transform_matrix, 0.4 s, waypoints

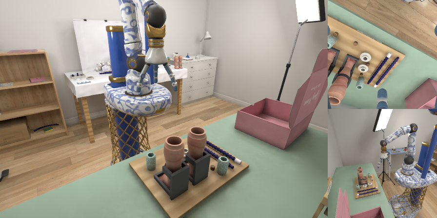R 350 -63 265, 0 0 -100, 0 100 0, 142, tips 0 -82 147, 71 41 147, -71 41 147. Base. Camera 930 -438 468, -74 53 -41, 58 82 0
matrix: -1.000 0.000 0.000 0.350 0.000 1.000 0.000 -0.063 0.000 0.000 -1.000 0.265; gripper: 0.142; thumb: 0.000 -0.082 0.147; index: 0.071 0.041 0.147; middle: -0.071 0.041 0.147
base: 0.000 0.000 0.000

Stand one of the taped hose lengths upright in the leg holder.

matrix: -1.000 0.009 -0.008 0.366 0.009 1.000 -0.013 -0.046 0.008 -0.013 -1.000 0.243; gripper: 0.129; thumb: 0.000 -0.071 0.147; index: 0.061 0.035 0.147; middle: -0.061 0.035 0.147
